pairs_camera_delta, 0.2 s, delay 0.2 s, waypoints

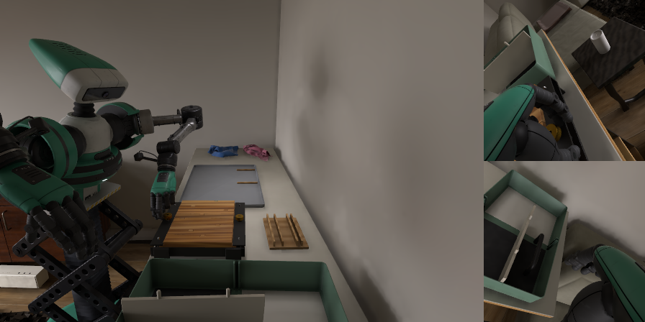R -298 129 480, -1 95 30, 98 7 -18, 96, tips 15 -12 123, 21 106 124, 4 106 125, -13 107 122, -28 104 102. L -269 171 972, 1 95 30, 1 -30 95, 32, tips 15 -24 124, 24 -69 125, 6 -73 126, -10 -40 65, -21 -39 58. Base. Camera 566, 0 -95 -30

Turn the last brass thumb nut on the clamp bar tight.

R: position x=+0 y=+0 z=+0 rotation rx=-0.1 ry=-0.8 rz=-0.5 thumb thumb_x=+0 thumb_y=+0 thumb_z=+0 index index_x=+0 index_y=+0 index_z=+0 ring ring_x=+0 ring_y=+0 ring_z=+0 | L: position x=+27 y=+8 z=-26 rotation rx=-0.1 ry=+0.0 rz=+0.4 grip=-3 thumb thumb_x=+0 thumb_y=+0 thumb_z=+0 index index_x=+0 index_y=+0 index_z=+0 middle middle_x=+0 middle_y=+4 middle_z=-1 ring ring_x=+0 ring_y=+0 ring_z=+0 little little_x=+0 little_y=+0 little_z=+1 | base forward=+0 left=+0 turn_left=+0.0
